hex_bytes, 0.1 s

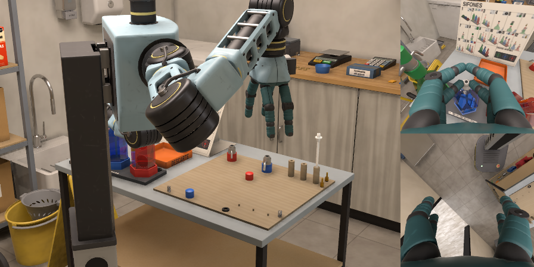R 132 355 1087, 0 100 0, -25 0 97, 112, tips 19 -66 131, 19 66 131, -19 66 131, -19 -66 131. L -321 604 1992, 26 46 85, 96 1 -29, 0, tips 18 4 131, 19 -9 130, -19 -14 131, -19 10 131. Base. Camera 839, 0 33 94, 100 1 0

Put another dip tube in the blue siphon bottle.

800800800800800800000800800800800800800800800800800800800800800800800800800FFF800800800800800800800800800800800800800800800
